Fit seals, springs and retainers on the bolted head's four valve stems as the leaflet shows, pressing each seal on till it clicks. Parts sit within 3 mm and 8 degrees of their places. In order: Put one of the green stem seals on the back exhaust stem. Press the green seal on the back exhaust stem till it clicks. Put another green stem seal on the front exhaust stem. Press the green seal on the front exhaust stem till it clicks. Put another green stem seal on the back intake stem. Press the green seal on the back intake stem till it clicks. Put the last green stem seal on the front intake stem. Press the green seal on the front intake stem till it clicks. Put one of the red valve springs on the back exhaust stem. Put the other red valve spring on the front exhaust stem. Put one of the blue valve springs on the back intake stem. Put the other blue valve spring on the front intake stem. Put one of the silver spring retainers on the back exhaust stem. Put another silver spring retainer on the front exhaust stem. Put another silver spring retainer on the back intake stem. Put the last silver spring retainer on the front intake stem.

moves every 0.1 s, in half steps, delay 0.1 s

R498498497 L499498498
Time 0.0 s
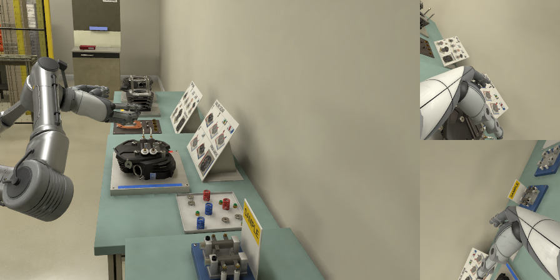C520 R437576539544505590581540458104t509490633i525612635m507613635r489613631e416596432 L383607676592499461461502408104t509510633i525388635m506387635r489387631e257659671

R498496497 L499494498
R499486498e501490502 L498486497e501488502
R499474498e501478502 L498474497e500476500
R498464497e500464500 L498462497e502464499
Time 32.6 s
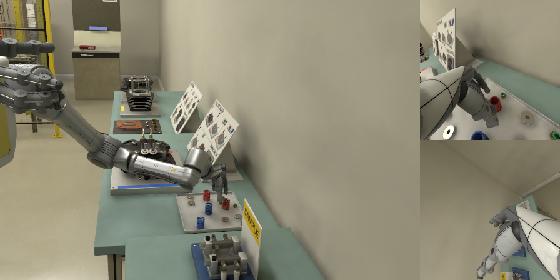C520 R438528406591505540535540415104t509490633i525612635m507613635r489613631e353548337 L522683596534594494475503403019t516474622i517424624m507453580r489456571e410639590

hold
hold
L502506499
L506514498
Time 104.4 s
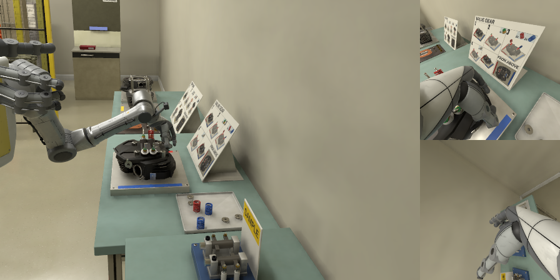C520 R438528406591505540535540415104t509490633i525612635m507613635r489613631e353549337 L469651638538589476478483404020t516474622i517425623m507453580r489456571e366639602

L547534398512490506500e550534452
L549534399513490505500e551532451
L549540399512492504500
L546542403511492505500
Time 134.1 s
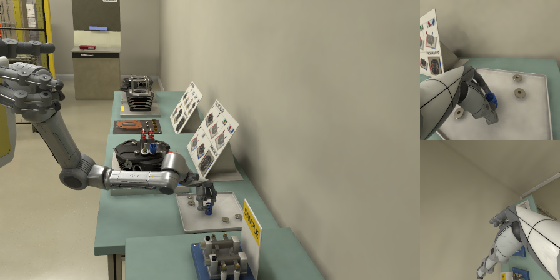C520 R438528406591505540535540415104t509490633i525612635m507613635r489613631e353548337 L507689585528595483441503419012t516469622i518429623m507453575r489456567e389653577

Lt500495498m500500497r500499497
L498496501t500495498m500500497r500499497
L497484500
L496466501t500495499m500499497r500499498
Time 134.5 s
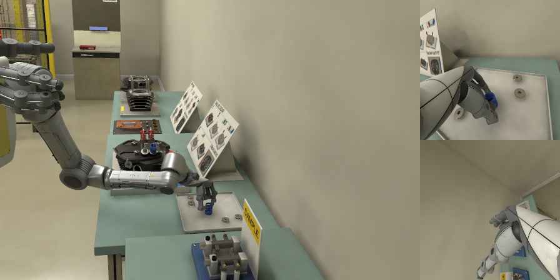C520 R438528406591505540535540415104t509490633i525612635m507613635r489613631e353548337 L507688585528595483441503419012t517469622i518429623m507453571r489456563e389653577

L486446508502498499500
L473430517504496499500e492492523
L456420529510492500500t500495499r500499499e483490527
L443420538514488500500e476492525
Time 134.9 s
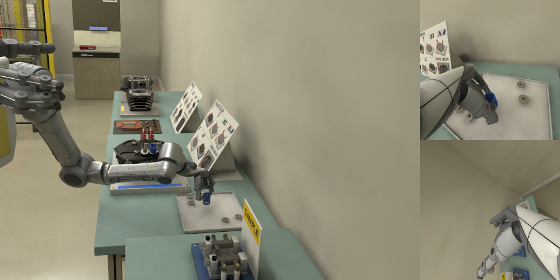C520 R438528406591505540535540416104t509490633i525612635m507613635r489613631e353548337 L503677587529595486443506418012t516469622i518429623m507452569r489455562e388652579

L433422543517484500500e469494522
L426428548517482500500e467494523
L424432549517482500500e465492523
L424438552517482500500e462490522
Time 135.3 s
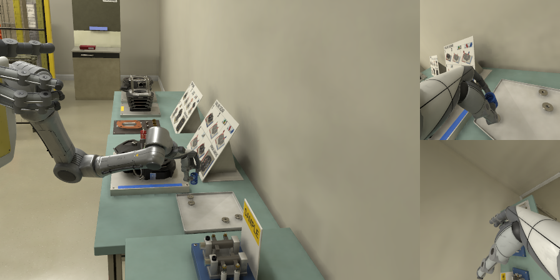C520 R438528406591505540535540415104t509490633i525612635m507613635r489613631e353549337 L490661597531595501453516413012t516469622i518429623m507452569r489454561e381651584

L421440554517482500500e459488525
L419444555517482500500e457488526
L419446558517482500500e455488522
L419450558520482500500e452486522
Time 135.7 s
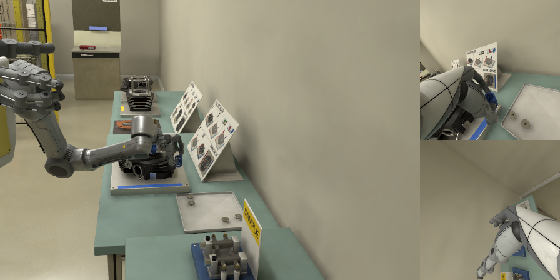C520 R438528406591505540535540416104t509490633i525612635m507613635r489613631e353549337 L474649609531594516464527411012t516469622i518429623m507452569r489454561e372649589

L418454561520482500500e447482523
L416458562519482499500e443482521
L416464565517482500500e438480517
L417472566517482500500t500494499e435480512
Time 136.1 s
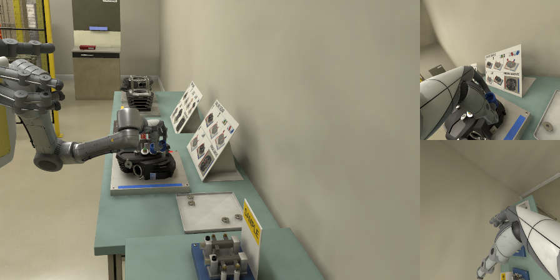C520 R438528406591505540535540416104t509490633i525612635m507613635r489613631e353549337 L457640622529591531475539411012t516469622i518429623m507452569r489454561e360645594

L421484568517484500500t500494499e431478507
L429500565514486500500t500494498e431480503
L449514553510490500500t500495498
L469524539t500495498
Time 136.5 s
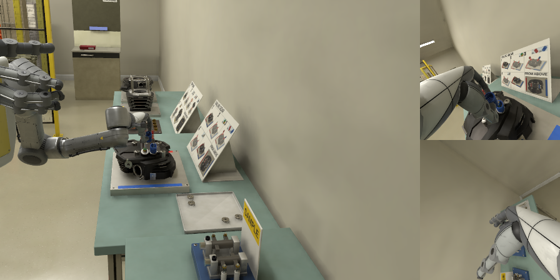C520 R438528406591505540535540416104t509490633i525612635m507613635r489613631e353549337 L442638636525587543484548414012t517469622i518429623m507452569r489454561e345641595

L486524525t500495499
L494516512t500495499
L498506504t500495499
L498502501502500499500t500495499
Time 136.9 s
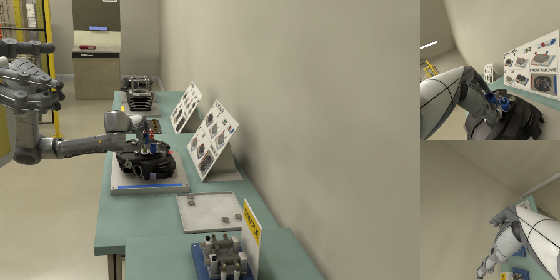C520 R438528406591505540535540415104t509490633i525612635m507613635r489613631e353549337 L440642640524586545485549414012t516469622i518429623m507452569r489454561e340640594

Lt500495499
Lt500495499
L497498500t500494499
Lt500494498
Lt500494498
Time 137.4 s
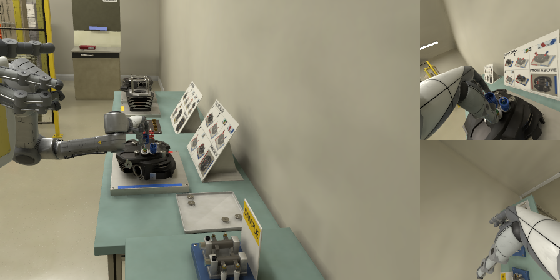C520 R438528406591505540535540415104t509490633i525612635m507613635r489613631e353549337 L440643640524586545485549414012t516469622i518429623m507452569r489454561e340640594

L496502501t500495498
L495508503t500495499
L494518509t500495499
L496524515t500495499
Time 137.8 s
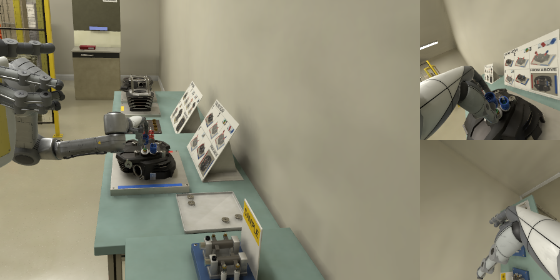C520 R438528406591505540535540415104t509490633i525612635m507613635r489613631e353549337 L439644641524586545485549414012t517469622i518429623m507452569r489454561e339640593

L496530518t500495499e490496497
L494532519t500495499e489496498
L493532517t500495499e490498497
L494528516t500494499
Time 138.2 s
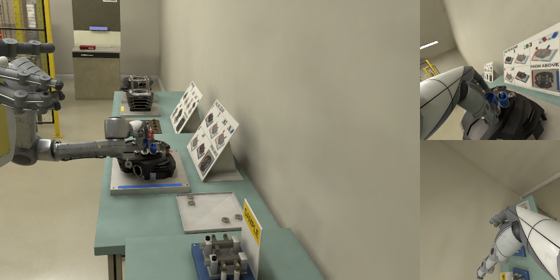C520 R438528406591505540535540415104t509490633i525612635m507613635r489613631e353549337 L439650644524586545485549414012t516469622i518429623m507452569r489454561e337640592

L495522513t500494498
L495518511t500494498
L495512503t499495498
L497506500t499495499
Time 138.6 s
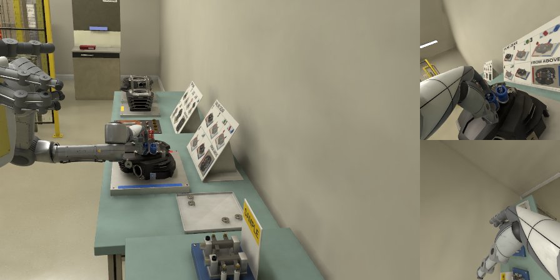C520 R438528406591505540535540415104t509490633i525612635m507613635r489613631e353549337 L438655647524586545485549414012t517469622i518429623m507452569r489454561e336640591

Lt499495499
L499500498t499495499
Lt499495499
Lt499495499
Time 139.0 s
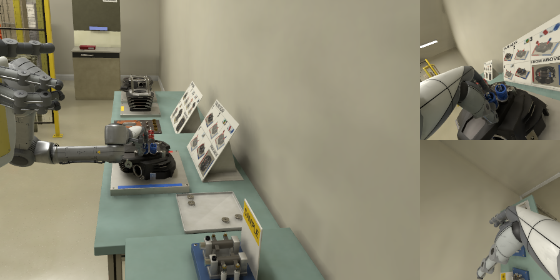C520 R438528406591505540535540415104t509490633i525612635m507613635r489613631e353549337 L438656647524586545485549414012t517469622i518429623m507452569r489454561e336640591

Lt499496499i500504499
Lt500499500i500501500
Lt500501500i501500500
Li500499500
Lt500501500
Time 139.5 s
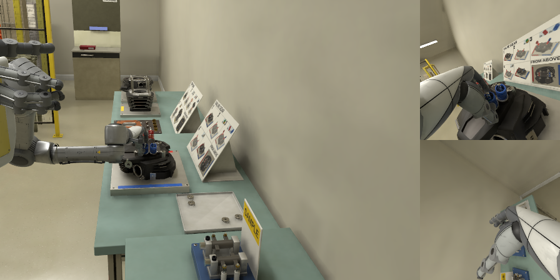C520 R438528406591505540535540415104t509490633i525612635m507613635r489613631e353549337 L438656647524586545485549414014t516469622i518428624m507452569r489454561e336640591

Lt500501500i500499500
Lt500503500i500497500
Lt499504500
Lm500500501
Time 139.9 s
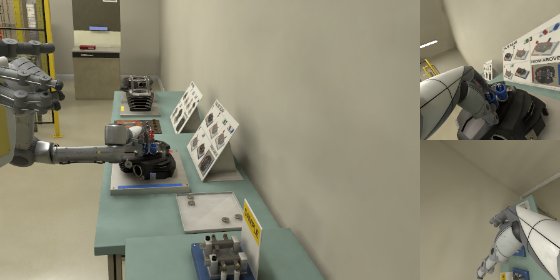C520 R438528406591505540535540415104t509490633i525612635m507613635r489613631e353549337 L438656647524586545485549414017t516471622i518425624m507452569r489454561e336640591

Lm500501505r500502504
Lm500500506r500502507
Li499500500m500500507r500502507
Lm500500506r500501505
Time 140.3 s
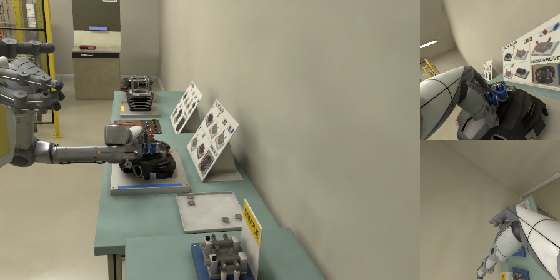C520 R438528406591505540535540415104t509490633i525612635m507613635r489613631e353549337 L438656647524586545485549414020t516474622i518424624m507452574r489456566e336640591

Lm500501505r500500503
Lr500500502
L499496498
L500484493
L503470483
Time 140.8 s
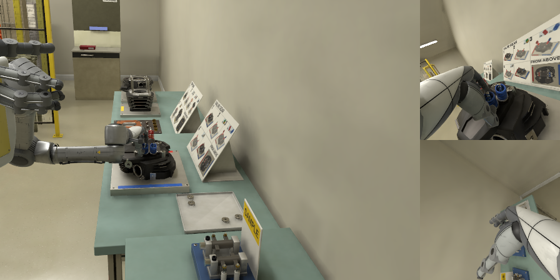C520 R438528406591505540535540415104t509490633i525612635m507613635r489613631e353549337 L438656647524586545485549414019t516474622i517424624m507453580r489456571e336640591

L508450470e520500510
L520436456497500500500e538504515
L543440443494498499500e571516513
L567454432489498498500e602526506
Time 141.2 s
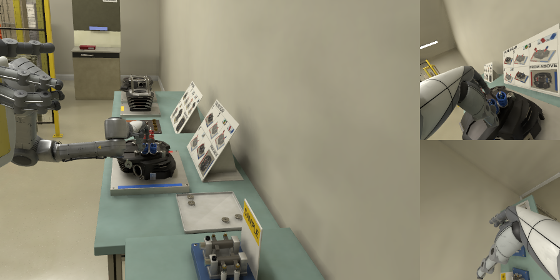C520 R438528406591505540535540415104t509490633i525612635m507613635r489613631e353549337 L440647641525586545485549414019t516474622i517424624m507453580r489456571e339641592

L584470428486500498500e619530499
L591480431486500498500e625528490
L592492432486500498500e624524481
L593498434485500496500e620518471
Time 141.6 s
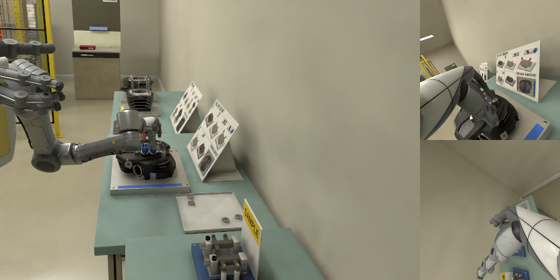C520 R438528406591505540535540415104t509490633i525612635m507613635r489613631e353549337 L456640627526589538487542410019t516474622i517424624m507453580r489456571e362646592

L593506434483500497500e612516464
L594508436485500496500e607510458
L592514437485500496500e598508455
L592520439485500496500e591504452
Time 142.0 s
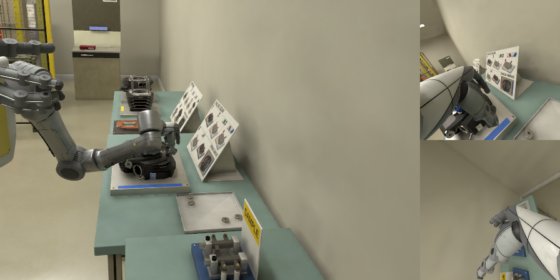C520 R438528406591505540535540415104t509490633i525612635m507613635r489613631e353548337 L476641613528592528488533406019t516474622i517424624m507453580r489456571e385650585

L592524439485500496500e584502450
L590528441485500496500e579498449
L589534442485500496500e571496447
L588538445485502496500e564494449
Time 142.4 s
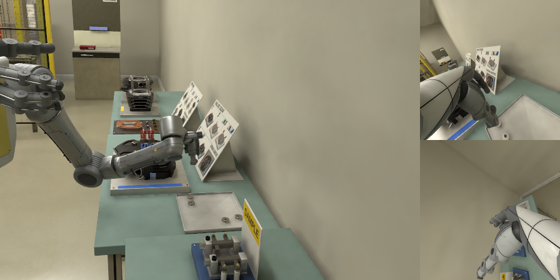C520 R438528406591505540535540415104t509490633i525612635m507613635r489613631e353548337 L496647600529594519489523403019t516474622i517424624m507453580r489456571e403650575

L587546446484502494500e557492449
L583554448484500494500e553492450
L578562452485500493500e547492452
L571572455487500495500e540492457
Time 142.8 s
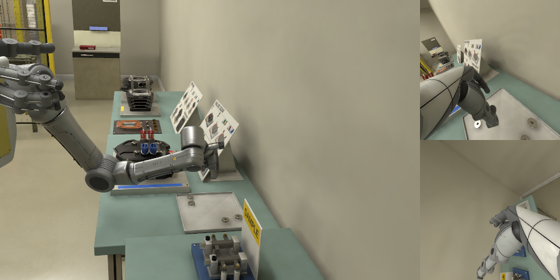C520 R438528405591505540535540415104t509490633i525612635m507613635r489613631e353548337 L514657588531595508489512401019t516474622i517424624m507453580r489456571e415648565

L559582463489500495500e529492465
L546586472492500496500
L527576483495500496500
L509562491
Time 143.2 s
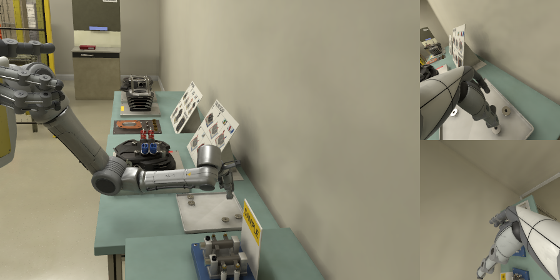C520 R438528405591505540535540415104t509490633i525612635m507613635r489613631e353548337 L528673580533594501490505401019t516474622i517424624m507453580r489456571e422646557

L499540498
L497524502499502498500
hold
L497502500
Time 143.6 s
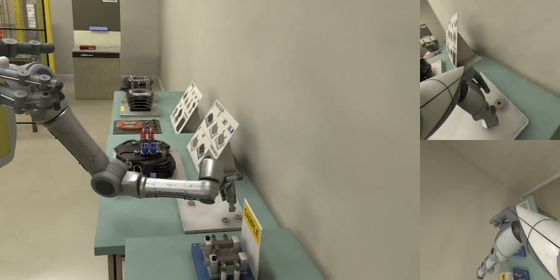C520 R438528406591505540535540415104t509490633i525612635m507613635r489613631e353548337 L530682578534594500490504401019t516474622i517424624m507453580r489456571e422647555

hold
hold
hold
L506510505
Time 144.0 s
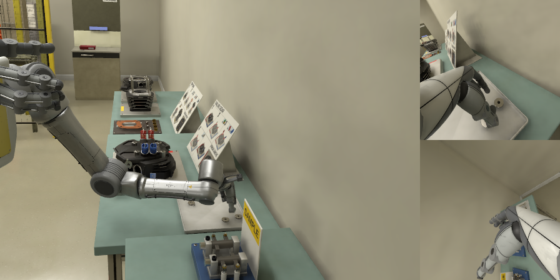C520 R438528405591505540535540415104t509490633i525612635m507613635r489613631e353548337 L530683578534594500489503401019t516474622i517424624m507453580r489456571e422647555

L515524507
L520534508
L518538504
L511536505
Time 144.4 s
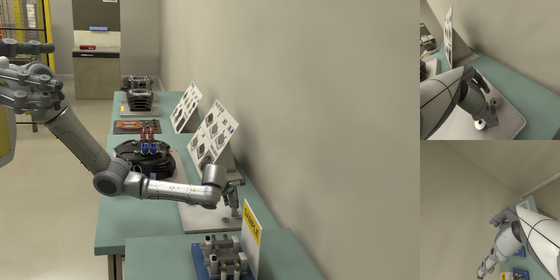C520 R438528406591505540535540415104t509490633i525612635m507613635r489613631e353548337 L533689579534594499490503401019t516474622i517424624m507453580r489456571e424646555

L504530502
L498518501
L497510500
hold
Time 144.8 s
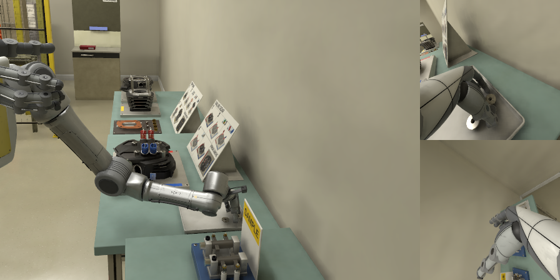C520 R438528406591505540535540415104t509490633i525612635m507613635r489613631e353548337 L534694580534594499489503401019t516474622i517424624m507453580r489456571e426645554

hold
Lt500499501i500502500
Lt501496501i501505500
Li501505500
Lt501495500i501505500
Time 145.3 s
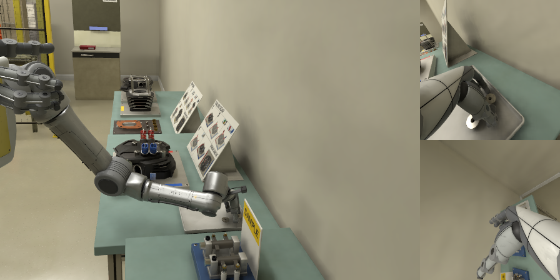C520 R437528405591505540535540416104t509490633i525612635m507613635r489613631e353548337 L534694579534594499489503401017t516472622i517426624m507453580r489456571e426645554

Lt501495500i501505500
Lt500499500i500501499
Lt500498500i500502499m500500498r500500499
Lm500500497r500500497
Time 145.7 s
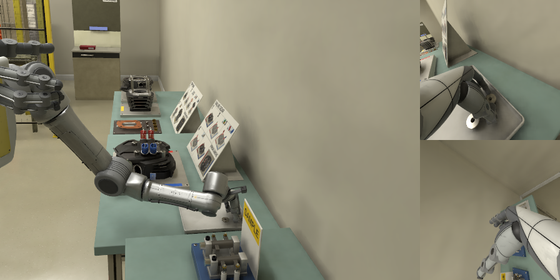C520 R438528405591505540535540416104t509490633i525612635m507613635r489613631e353548337 L534694579534594499489503401012t516469622i518430624m507453580r489456571e426645554

Li500503499m500500497
Lm500500497r500499497
hold
L497498502
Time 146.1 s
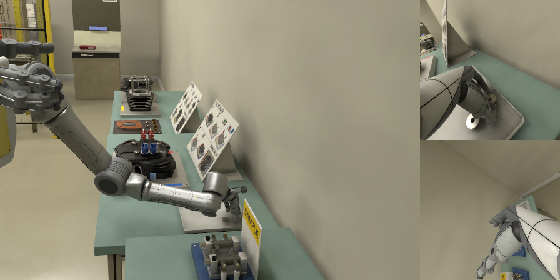C520 R438528405591505540535540416104t509490633i525612635m507613635r489613631e353548337 L534694579534594499489503401012t516469622i518430624m507453576r489456567e426645554

L497486502
L496466505
L489440515499500498500
L476424529497500500500e485502530
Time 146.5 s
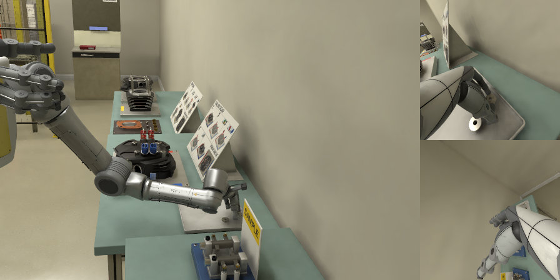C520 R438528406591505540535540415104t509490633i525612635m507613635r489613631e353548337 L534690580534594499489503401012t516469622i518430624m507453575r489455567e425645554

L460420551494500499500e474504546
L449422566494502499500
L441428579492502499500
L436434582489502498500
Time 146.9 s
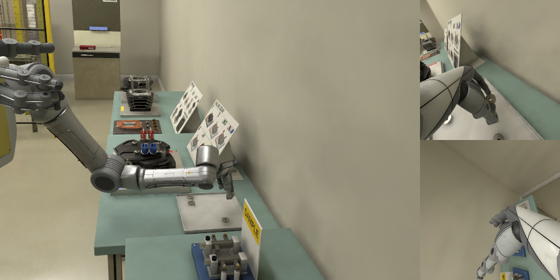C520 R438528406591505540535540416104t509490633i525612635m507613635r489613631e353548337 L526674591536593496489500401012t516469622i518430624m507453575r489455567e419647562

L434442586489502498500
L432444588489504498500e455496561
L431448589489504498500e456494563
L429450590490502497500e457490560
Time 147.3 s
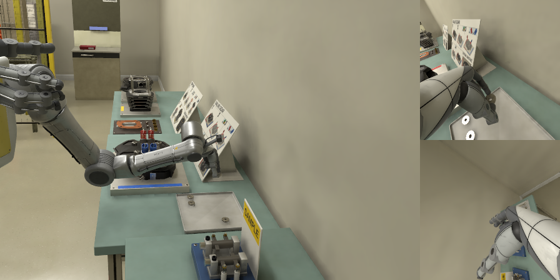C520 R438528406591505540535540416104t509490633i525612635m507613635r489613631e353548337 L513663608537592487486492401012t516469622i518430624m507453575r489455567e410647574

L431456589490502497500
L430456591489504498500
L429458590489504498500
L429458590490502497500
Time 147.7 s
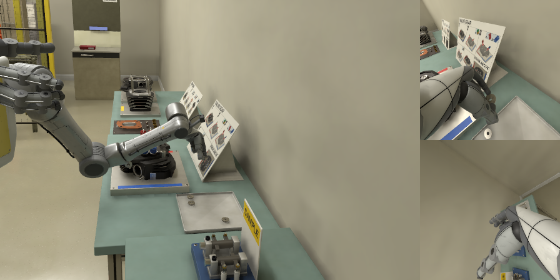C520 R438528406591505540535540416104t509490633i525612635m507613635r489613631e353548337 L499654626539590479484485403012t516469622i518430624m507453575r489455567e400645586

L426464589492502499500
L427466591490502500500e459474553
L427466591489502498500
L426466592490502497500
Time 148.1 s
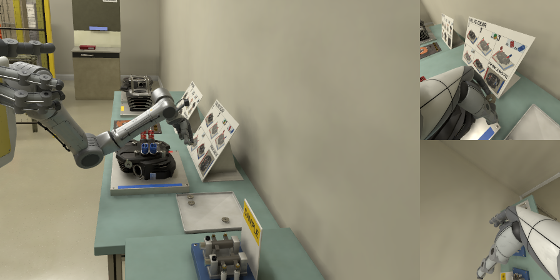C520 R438528406591505540535540416104t509490633i525612635m507613635r489613631e353549337 L484647645540588472482478404012t516469622i518430624m507453575r489455567e392641596

L425470591490504497500
L425472591490504497500
L425474591490502497500
L423476592490502497500t500497499m500500499
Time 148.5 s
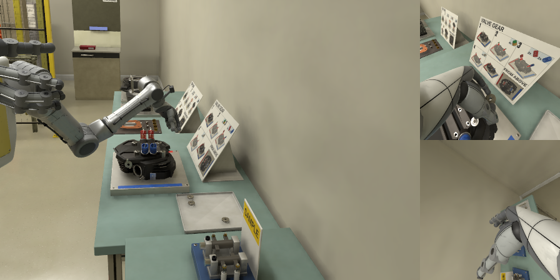C520 R438528406591505540535540416104t509490633i525612635m507613635r489613631e353549337 L470641664541584464479471407012t516469622i518430624m507453575r489455567e384635606

L422480590490502497500
L420484591490502497500
L421490588492502499500
L419496587492502499500
